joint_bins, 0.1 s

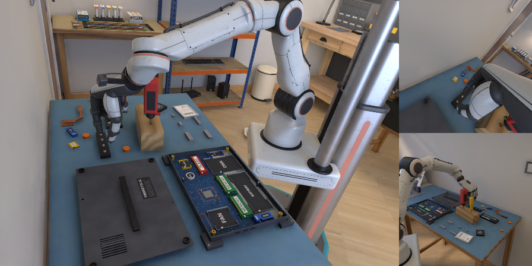R joints -40 27 82 -59 72 75, 653 349 886, 6 11 -99, 80 -60 -2, 19, tips 21 38 176, 22 95 178, 9 61 105, -14 57 93, -30 55 84. Torso joints 356. Base. Camera 361 1015 1345, 3 -85 -52, -99 -11 13

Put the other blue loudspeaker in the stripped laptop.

135 135 117 131 127 120 36 128 128 128 128 128 128 128 128 128 128 128 128 128 128 128 128 128 128 128
